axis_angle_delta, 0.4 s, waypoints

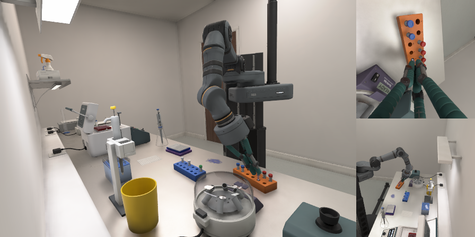R 504 -151 63, 1 47 -88, -86 45 23, 5. Base. Camera 1089 -376 364, -98 -4 -17, -3 100 -8

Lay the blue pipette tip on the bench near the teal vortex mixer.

position: 0.4 0.4 5.2; rotation: -1.00 0.07 -0.06 2.3; gripper: 0.0
base: 0.0 0.0 0.0
